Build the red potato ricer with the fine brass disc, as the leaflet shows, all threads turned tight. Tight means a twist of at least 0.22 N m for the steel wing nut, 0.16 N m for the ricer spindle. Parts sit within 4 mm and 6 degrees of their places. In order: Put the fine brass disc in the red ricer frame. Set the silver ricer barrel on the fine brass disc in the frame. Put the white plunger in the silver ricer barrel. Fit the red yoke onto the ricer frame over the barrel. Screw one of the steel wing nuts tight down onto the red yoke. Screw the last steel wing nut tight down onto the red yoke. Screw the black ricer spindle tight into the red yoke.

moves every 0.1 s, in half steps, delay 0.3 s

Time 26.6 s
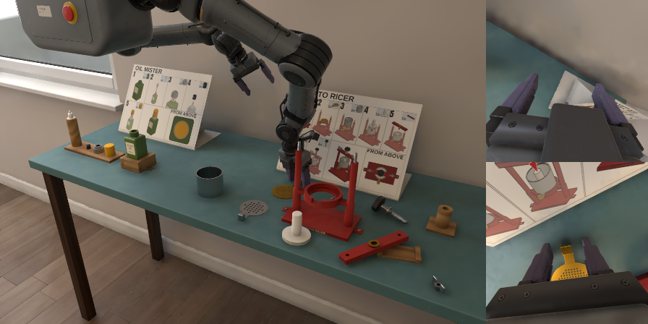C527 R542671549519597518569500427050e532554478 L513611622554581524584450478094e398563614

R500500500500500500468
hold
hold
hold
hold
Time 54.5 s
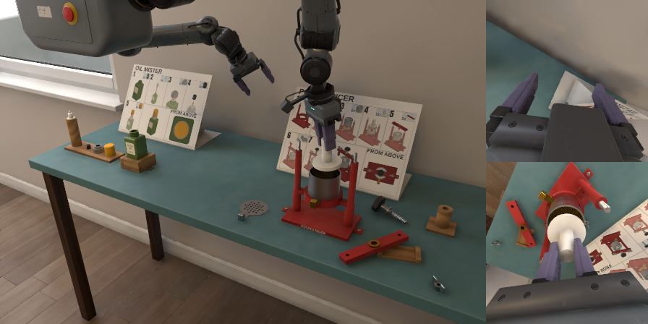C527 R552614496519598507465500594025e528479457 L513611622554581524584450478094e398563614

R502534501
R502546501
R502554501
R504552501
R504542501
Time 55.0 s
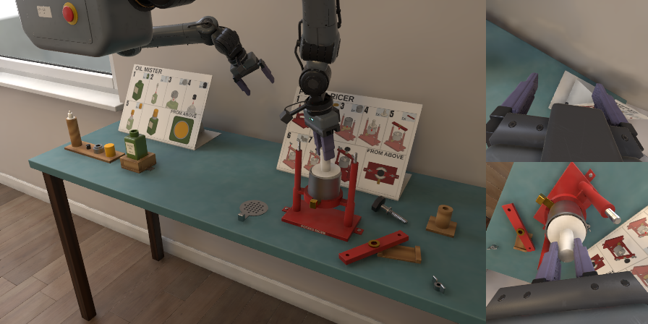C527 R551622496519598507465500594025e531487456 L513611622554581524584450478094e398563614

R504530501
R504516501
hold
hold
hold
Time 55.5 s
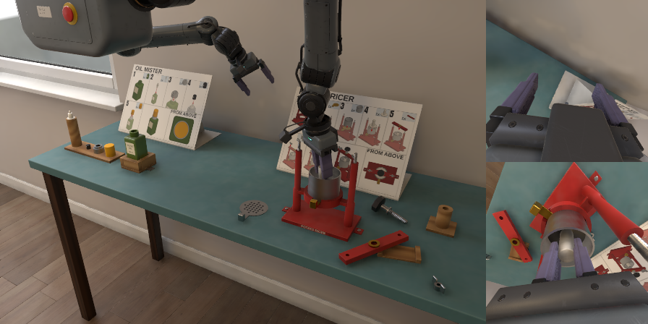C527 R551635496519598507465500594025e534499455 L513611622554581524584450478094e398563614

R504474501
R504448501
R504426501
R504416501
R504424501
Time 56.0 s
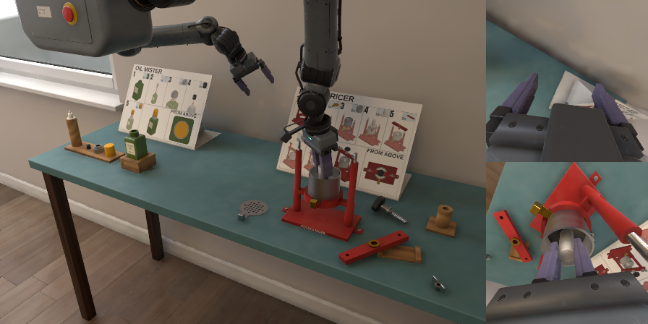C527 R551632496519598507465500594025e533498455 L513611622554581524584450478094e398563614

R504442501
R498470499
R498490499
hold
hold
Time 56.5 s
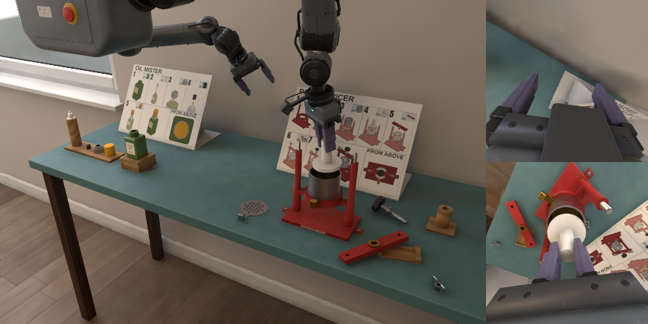C527 R552614496520598507465500594025e528480456 L513611622554581524584450478094e398563614

R500512500e507510504
R500526500e513522504
R500530500
R500528500
R500534500
R500544500
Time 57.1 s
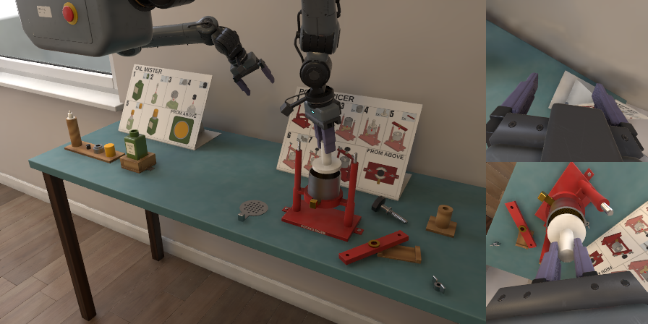C527 R552617496519598507465500594025e529481457 L513611622554581524584450478094e398563614

R502556501
R504554501
R504544501
R504530501
R504516501
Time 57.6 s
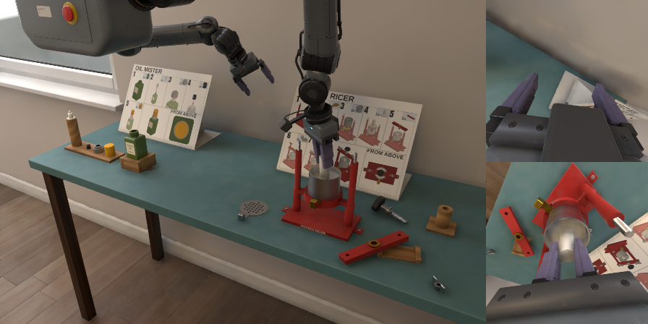C527 R551628496519598507465500594025e532493456 L513611622554581524584450478094e398563614

hold
hold
hold
R504474501
R504448501
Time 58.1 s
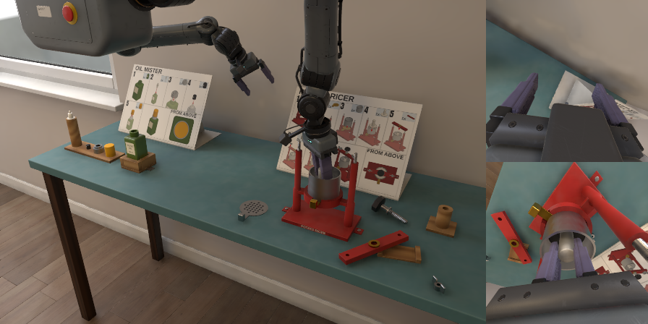C527 R551636496519598507465500594025e534500455 L513611622554581524584450478094e398563614

R504426501
R504416501
R504424501
R504442501
R498468499
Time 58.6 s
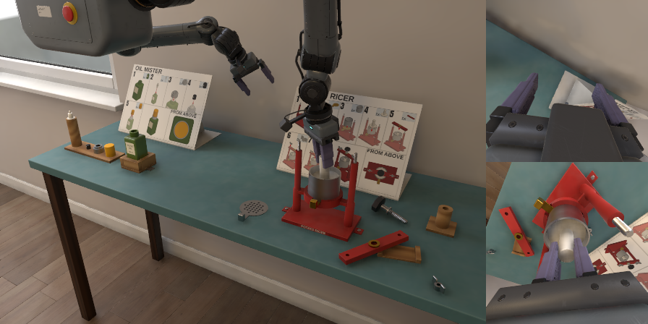C527 R551624496518598507465500594025e532491456 L513611622554581524584450478094e398563614

hold
hold
hold
R500512500
R499526502
R499528502
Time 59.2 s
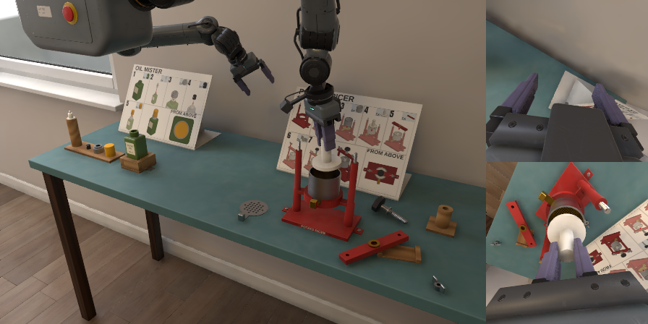C527 R551614496520598507465500594025e528479457 L513611622554581524584450478094e398563614

R500526500
R501534498
R498546499
R500566500
R501568503
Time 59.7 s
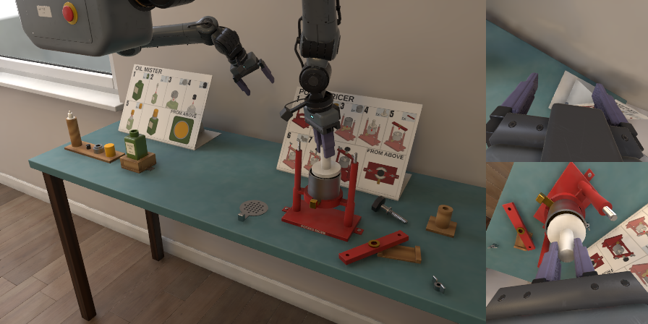C527 R552620496520598507465500594025e530485456 L513611622554581524584450478094e398563614

R506542502
R506530502
R506516502
hold
hold
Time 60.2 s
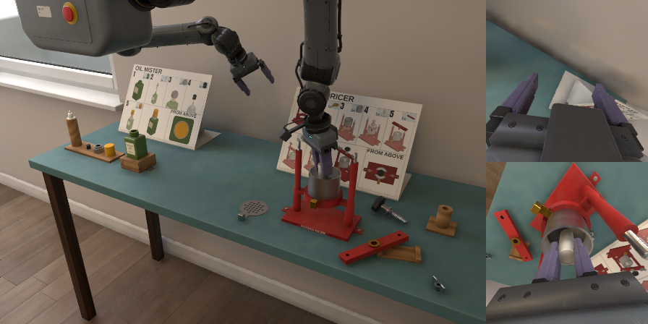C527 R551634496519598507465500594025e533498455 L513611622554581524584450478094e398563614

R504496501501502496511
hold
R506496502501500498500
hold
hold
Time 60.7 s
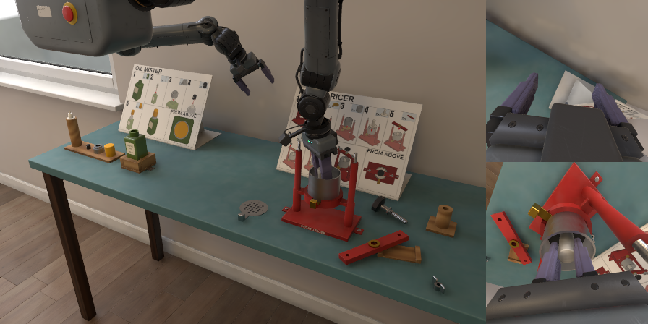C527 R551636496519598507466500594025e534501455 L513611622554581524584450478094e398563614

hold
hold
hold
hold
R494476498
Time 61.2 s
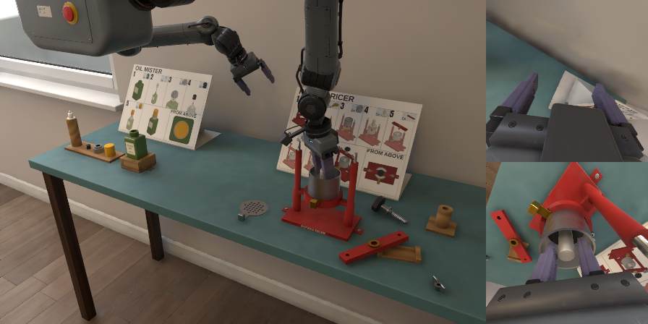C527 R552636496520598507466500594036e534501455 L513611622554581524584450478094e398563614

R489452495500500500529
R493448487498496499500
R496458484498492499500e490446512
R499474483497482497500
R503486482495472496500
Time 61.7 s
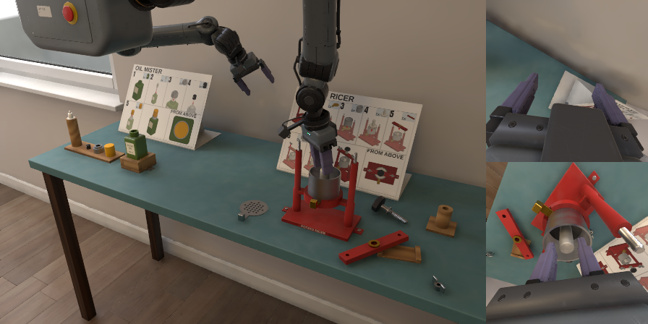C527 R550629496520598507465500594036e533495455 L513611622554581524584450478094e398563614

R506494481495466496500
R509496478494464494500
R510498476494464494500
R510500474494464494500
R510500474494466494500
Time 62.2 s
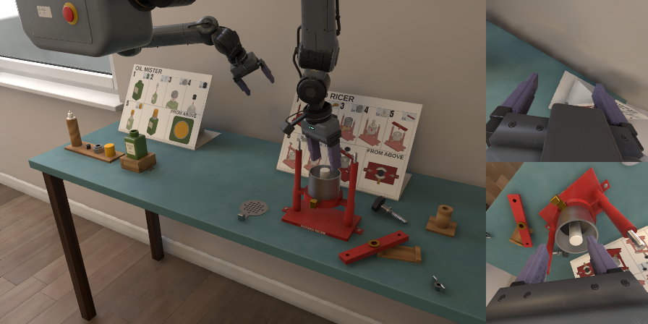C527 R551623490521597508444505583065e531485458 L513611622554581524584450478094e398563614

R510500474494466494500
R510502474492464493500
R508504473492464493500
R510504474492466493500
R510506474492466493500
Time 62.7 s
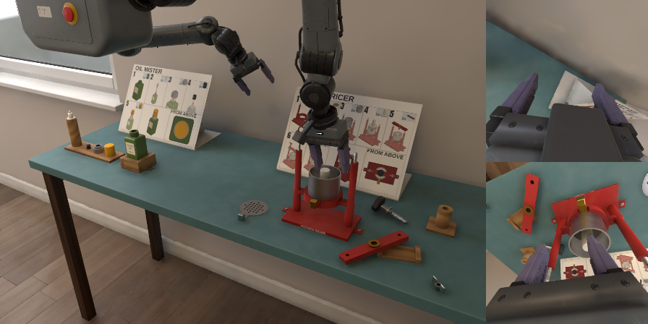C527 R554623483524597509420514558065e530482459 L513611622554581524584450478094e398563614

R510508476492464493500
R508508475492466493500
R510508476492466493500
R507510477492466493500
R506510479492466493500
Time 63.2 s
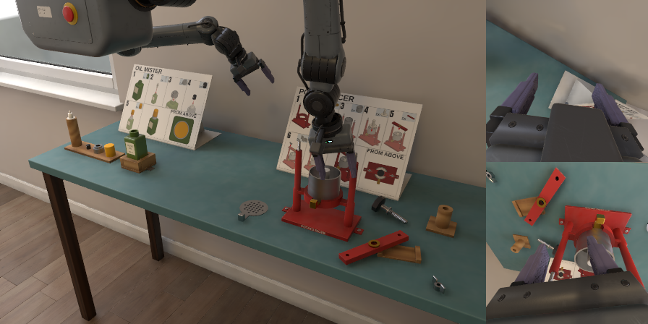C527 R556625476527596510407524526065e531483460 L513611622554581524584450478094e398563614

R506512481492464493500
R508512480490464493500e508514507
R508512480490466493500
R508514480490466493500
R506516479490466493500
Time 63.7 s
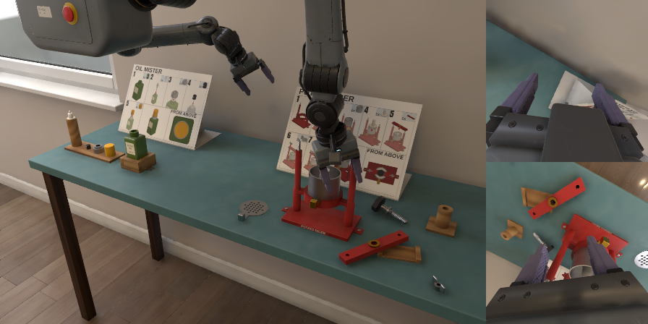C527 R559628470530595512405531492065e532486460 L513611622554581524584450478094e398563614

R506516479490466493500
R508516480490466493500
R510516482490468493500
R509516484490466491500
R509518484490466491500
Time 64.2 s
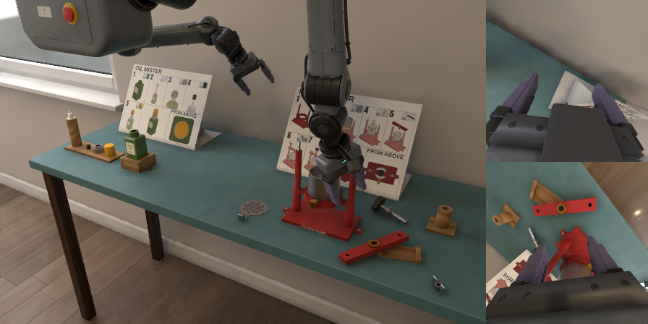C527 R561632464532594513416534458065e534490460 L513611622554581524584450478094e398563614

R509518486488466492500
R510518488488466492500
R510520488488468492500
R509520490488468492500
R509520490488466492500
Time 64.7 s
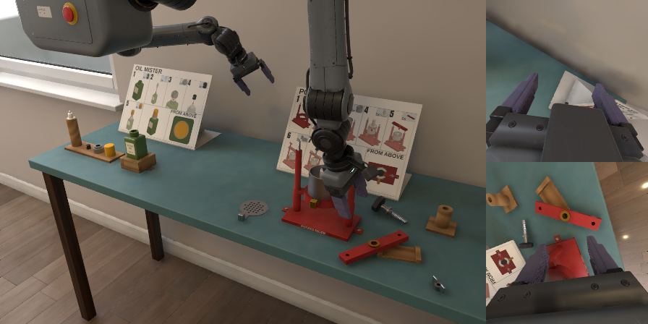C527 R563637460535593514438534430065e535497459 L513611622554581524584450478094e398563614

R511520493488466492500
R510520495488468490500
R511522497488468490500
R511522497488466492500
R511522497486466491500
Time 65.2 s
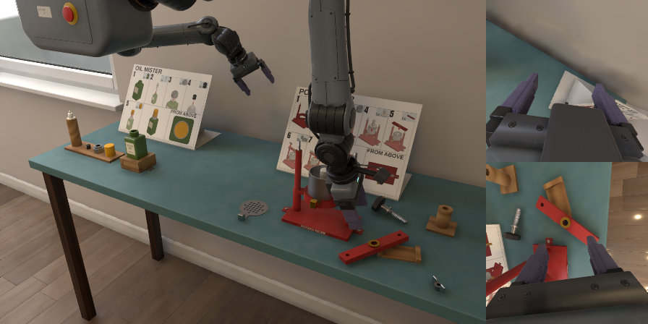C527 R566643457537592515467528410065e535503457 L513611622554581524584450478094e398563614

R511522499486468491500
R510522503488468492500
R511522504486468491500
R513524504486468491500
R513524506488468492500
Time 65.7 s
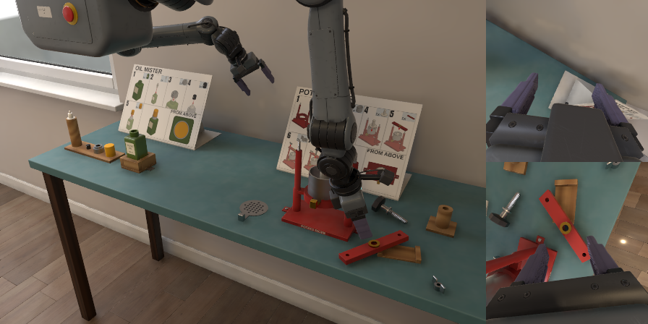C527 R569649457540590516499518402065e534511454 L513611622554581524584450478094e398563614

R511520504488470492500
R510518503488474492500
R507514504492482493500
R504510501495490496500
R502504501
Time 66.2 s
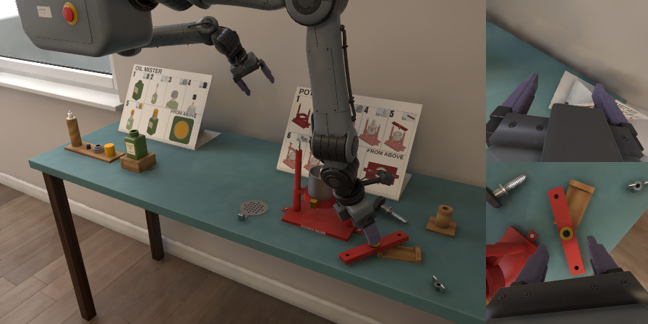C527 R573655458542589517530504405065e533518452 L513611622554581524584450478094e398563614

R500500500500498500500
hold
R501500498
R502502501
R508516502
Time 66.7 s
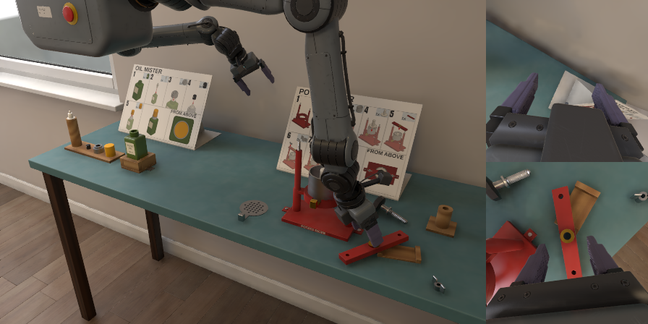C527 R573657459543589518537501407065e532520451 L513611622554581524584450478094e398563614

R513530504498502499500
R515536507
R517534507
R513530504
R511524505
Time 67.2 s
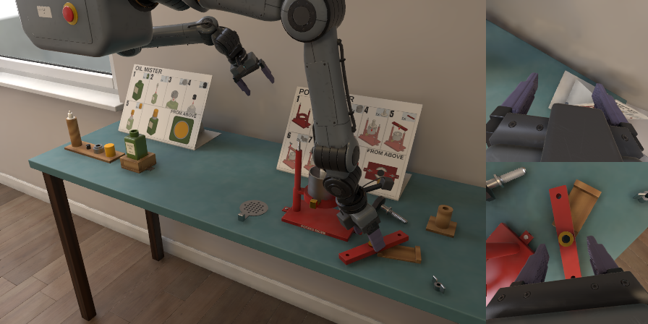C527 R576661459543589517536500407065e531524450 L513611622554581524584450478094e398563614

R505514504
hold
hold
R500500500500500500460
R500500500500500500460
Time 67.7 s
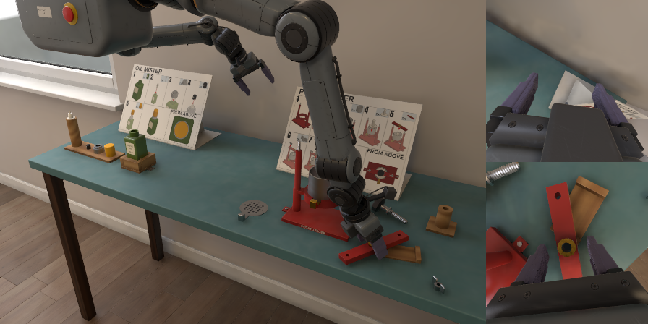C527 R578668460543589517536500407065e529533450 L513611622554581524584450478094e398563614

R500500500500500500460
hold
hold
R500500500500500500467
hold
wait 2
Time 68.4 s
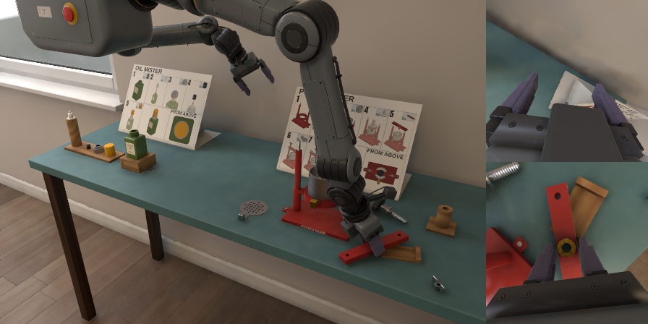C527 R578668460543589517536500407034e529533450 L513611622554581524584450478094e398563614

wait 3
R498476499
R494452500502502501500
R482432497500512500500
R459420496501522504500
R439420494502528507500
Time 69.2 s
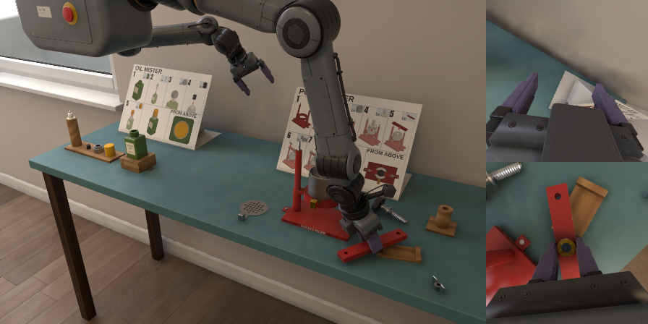C527 R577665460543589517536500407032e529531450 L513611622554581524584450478094e398563614

R434424496502532507500
R435426507500532508500
R444424520500532506500
R454426534501532504500
R462432541501530504500
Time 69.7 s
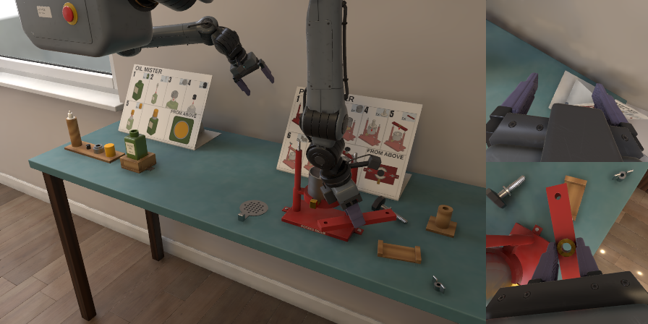C527 R563644459541591507512502401032e535507456 L513611622554581524584450478094e398563614

R471436547501532504500
R478440550499534504500
R482440557499534502500
R483440562499534502500e489458522
R486440565498532499500e493468523
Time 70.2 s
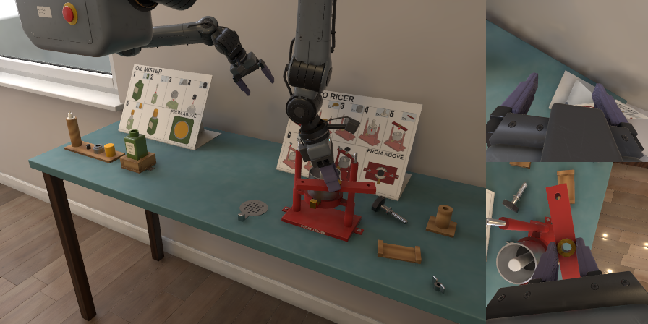C527 R552625470537593494481502402032e534486465 L513611622554581524584450478094e398563614

R491444562498530499500e495478522
R495456551498524499500e499486516
R498468535498516499500e500494513
R499484516e500498506
Re499498502
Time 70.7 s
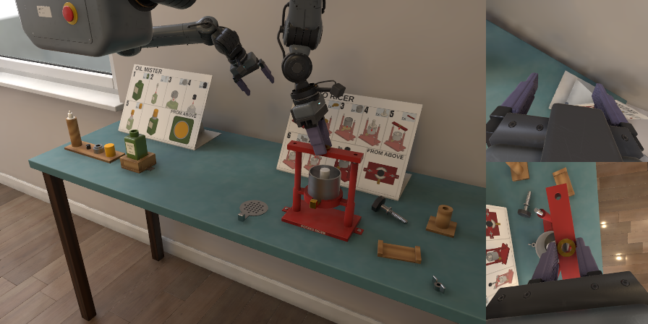C527 R547610486532593483452500412032e532475470 L513611622554581524584450478094e398563614

hold
hold
R511498520501500498500
R520500536
R521504534
R516508524
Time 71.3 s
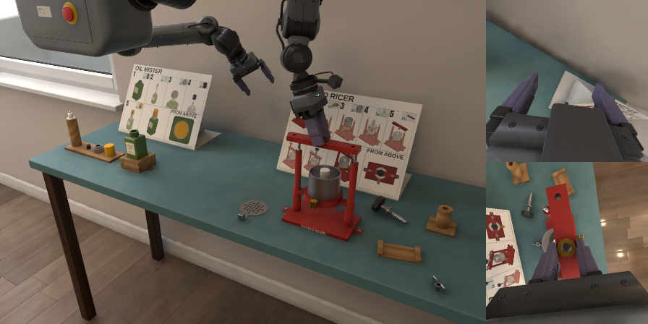C527 R547608489532593480448500415032e532474472 L513611622554581524584450478094e398563614

R509512513
R505512506
R501510503
R499506502
R500506500
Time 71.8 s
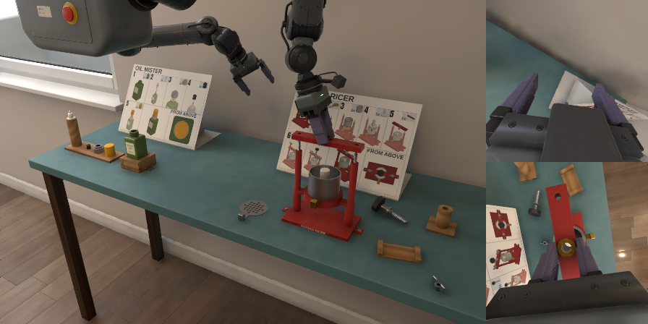C527 R551610497532593481448500415032e535481473 L513611622554581524584450478094e398563614

R500510500
R500516500e506518500
R502520501e508524502
R502520501e507526498
R500518500e505524497
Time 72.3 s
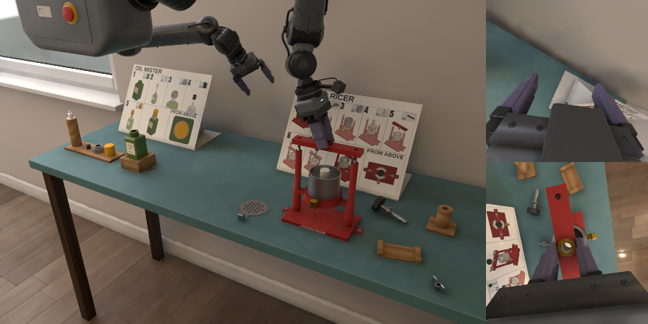C527 R551614497532593481448500415032e537485472 L513611622554581524584450478094e398563614

R500510500e503514499
Re501504498
hold
hold
R500502500500500500516
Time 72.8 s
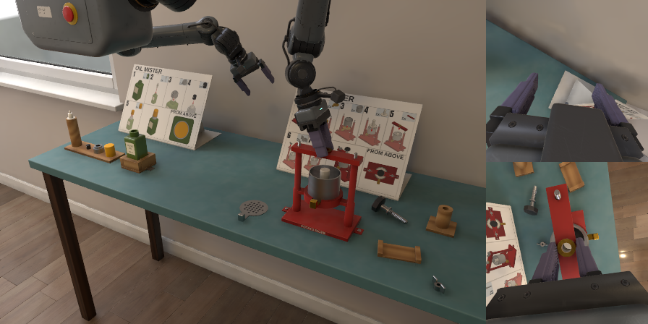C527 R551619497532593481448500414032e538490471 L513611622554581524584450478094e398563614

hold
hold
hold
hold
R500500500
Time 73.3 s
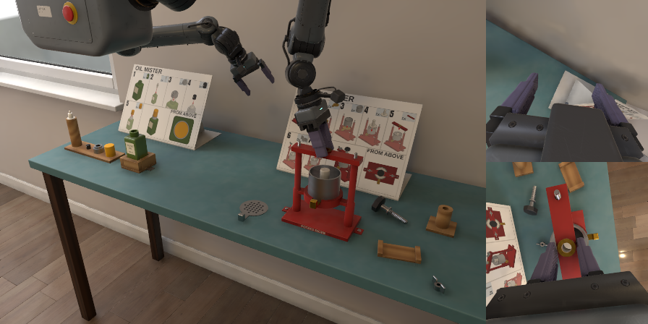C527 R551619497532593481448500414042e538491471 L513611622554581524584450478094e398563614

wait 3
Re497512482
R501500498e493528462
Re491534455
R500500500e491532462
Re491530468
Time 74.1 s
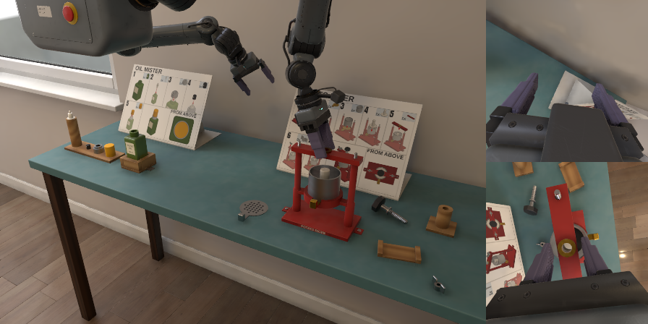C527 R551619497532593480448500414048e538492469 L513611622554581524584450478094e398563614

Re492528472
Re493524477
Re493518481
Re496520486
Re494516486
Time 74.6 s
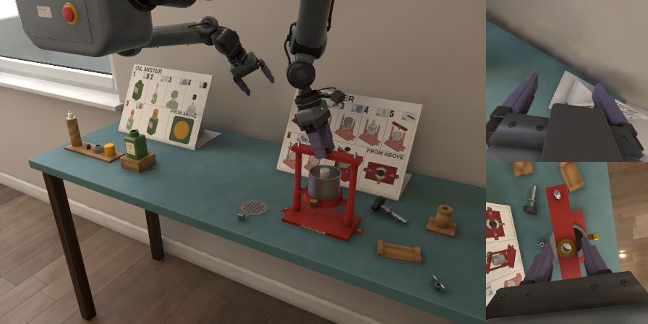C527 R551619497532593481448500414048e536500459 L513611622554581524584450478094e398563614

hold
Re497514491
hold
Re497514491
hold
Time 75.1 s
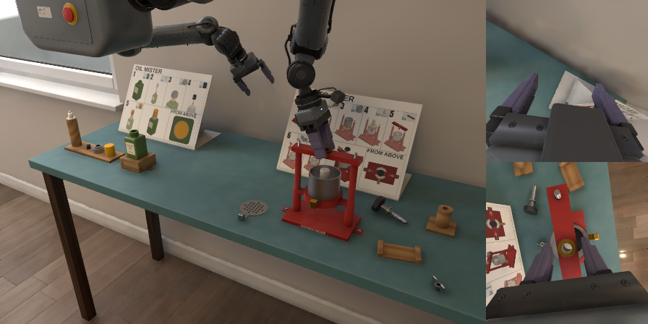C527 R552619497532593481448500414048e534505455 L513611622554581524584450478094e398564614

Re497514491
hold
R499500502
Re496506492
hold
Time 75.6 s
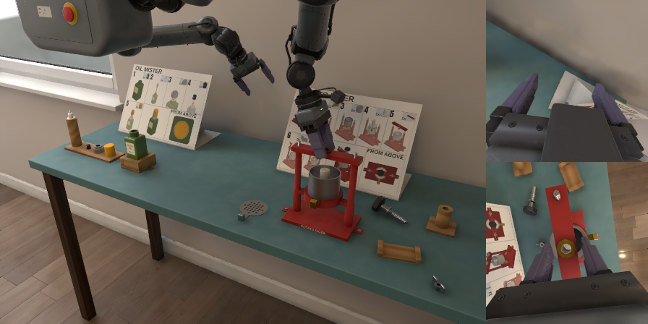C527 R552619497532593481448500415048e533508453 L513611622554581524584450478094e398563614

hold
hold
hold
R492476506
R486454510500500500503
R491452516500498500500
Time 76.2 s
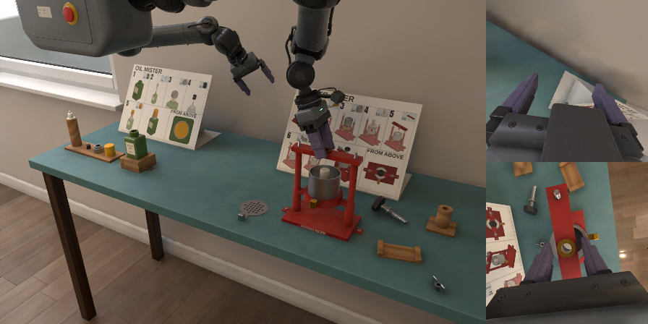C527 R551619497532593481448500414048e533509452 L513611622554581524584450478094e398563614

R499460523499494502500
R515474532498484508500
R529488540496476513500
R538502545493470515500
R544516547496466513500
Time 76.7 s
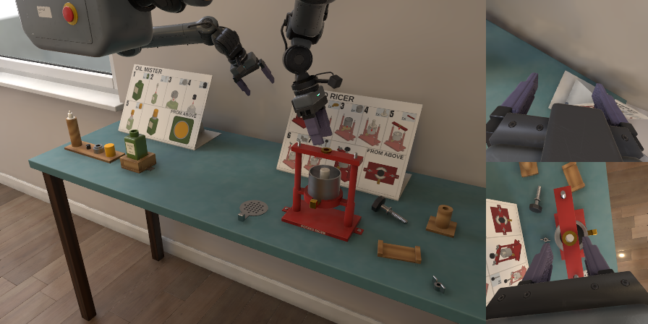C527 R550609500532593481450500413051e532507451 L513611622554581524584450478094e398563614

R541540544498466514500
R533558535498468514500
R520558523498466514500
R512548514498464512500
R507546511498466512500
